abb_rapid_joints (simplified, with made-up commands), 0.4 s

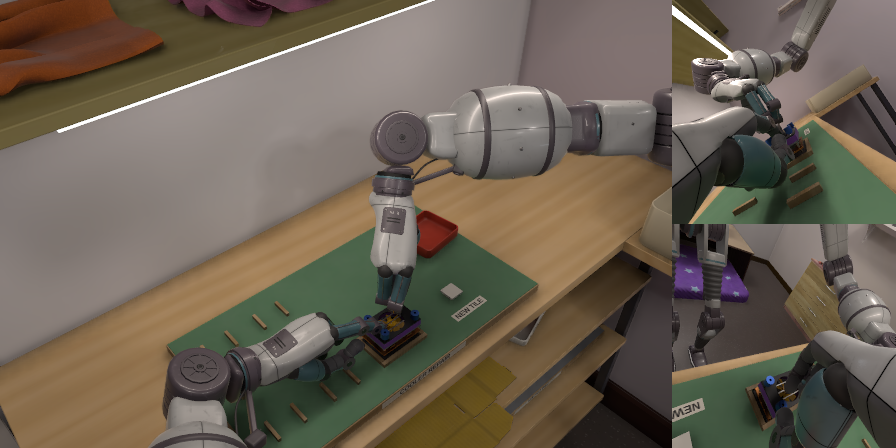R joints 83 34 -74 91 103 -81 -76, 623 -32 82, 0 -1 -100, -61 79 -1, 11, tips 24 36 133, 26 80 135, 9 54 92. L joints 47 41 -41 90 122 -61 -83, 619 91 25, -1 -61 -80, 0 80 -61, 0, tips 45 -95 117, 40 -136 150, 8 -50 80. Torso joints 502. Base. Camera 135 471 799, 61 -48 -63, -64 -77 -3
T_ROB_R: MoveAbsJ [83.5,33.7,-74.4,91.4,103.4,-80.8,-75.8], v10, fine, tool0;
T_ROB_R: g_MoveTo 10.6;
T_ROB_R: Set_thumb [23.9,36.2,133.1];
T_ROB_R: Set_index [26.0,80.1,135.0];
T_ROB_R: Set_middle [8.6,54.2,92.3];
T_ROB_L: MoveAbsJ [47.4,41.4,-41.0,90.0,121.6,-61.4,-83.2], v10, fine, tool0;
T_ROB_L: g_MoveTo 0.0;
T_ROB_L: Set_thumb [44.5,-95.4,116.8];
T_ROB_L: Set_index [40.1,-136.1,149.6];
T_ROB_L: Set_middle [7.7,-49.9,80.1];
Set_torso [502.1];
Set_base [0.0,0.0,0.0];

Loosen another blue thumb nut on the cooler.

T_ROB_R: MoveAbsJ [81.0,40.8,-73.7,101.3,93.0,-63.1,-44.8], v100, fine, tool0;
T_ROB_R: Set_thumb [23.6,35.9,133.1];
T_ROB_R: Set_index [25.7,79.9,134.8];
T_ROB_R: Set_middle [8.7,54.6,92.1];
T_ROB_L: MoveAbsJ [48.1,41.8,-42.2,90.3,119.2,-60.6,-82.2], v20, fine, tool0;
T_ROB_L: Set_thumb [44.6,-95.5,117.3];
T_ROB_L: Set_index [37.7,-110.1,155.8];
T_ROB_L: Set_middle [7.6,-49.9,80.7];
Set_torso [500.7];
